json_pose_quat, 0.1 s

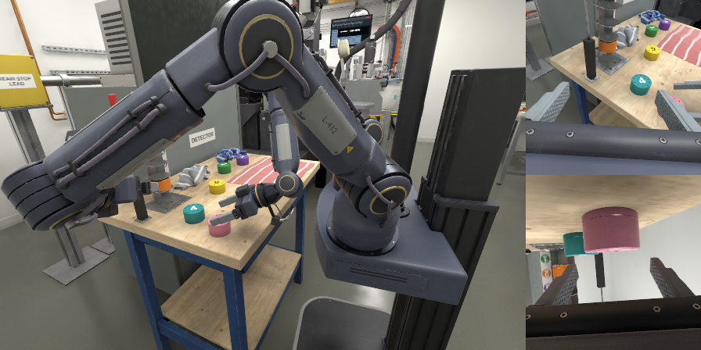R 448 140 886, 89 22 -39, -24 97 -1, 92. L 558 331 1033, 43 -81 -39, -88 -47 0, 110. Base. Camera 121 686 1247, 30 -88 -37, -95 -31 -3
{"right": {"position": [0.448, 0.140, 0.886], "rotation": [0.549, -0.104, 0.827, 0.065], "gripper": 0.092}, "left": {"position": [0.558, 0.331, 1.033], "rotation": [0.283, 0.714, -0.432, 0.473], "gripper": 0.110}, "base": [0.000, 0.000, 0.000]}

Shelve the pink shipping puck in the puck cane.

{"right": {"position": [0.446, 0.142, 0.864], "rotation": [0.549, -0.103, 0.827, 0.065]}}
